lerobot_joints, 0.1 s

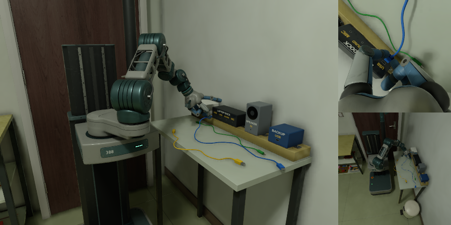R joints -25 -111 44 88 37 26 -63, -17 545 61, 21 55 -81, -98 13 -17, 10, tips 0 -31 155, -24 0 98, 0 -2 147, -118 0 143. Torso joints 553. Base. Camera 929 -157 421, -86 43 -28, 46 89 -1
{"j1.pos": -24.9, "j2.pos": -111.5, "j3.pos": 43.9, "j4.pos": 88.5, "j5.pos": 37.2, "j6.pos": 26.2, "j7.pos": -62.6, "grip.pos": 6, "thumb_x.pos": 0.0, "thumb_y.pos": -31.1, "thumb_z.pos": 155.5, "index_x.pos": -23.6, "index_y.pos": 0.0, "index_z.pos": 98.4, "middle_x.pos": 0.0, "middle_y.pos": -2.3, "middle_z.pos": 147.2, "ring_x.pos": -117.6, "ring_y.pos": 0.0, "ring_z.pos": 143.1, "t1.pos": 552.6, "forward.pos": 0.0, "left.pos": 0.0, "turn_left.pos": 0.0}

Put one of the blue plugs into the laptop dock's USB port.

{"j1.pos": -25.0, "j2.pos": -111.3, "j3.pos": 44.0, "j4.pos": 88.3, "j5.pos": 37.2, "j6.pos": 26.1, "j7.pos": -62.9, "grip.pos": 0, "thumb_x.pos": 0.0, "thumb_y.pos": -14.6, "thumb_z.pos": 148.5, "index_x.pos": -23.6, "index_y.pos": 0.0, "index_z.pos": 98.1, "middle_x.pos": 0.0, "middle_y.pos": -14.2, "middle_z.pos": 138.4, "ring_x.pos": -117.2, "ring_y.pos": 0.0, "ring_z.pos": 143.7, "t1.pos": 552.6, "forward.pos": 0.0, "left.pos": 0.0, "turn_left.pos": 0.0}
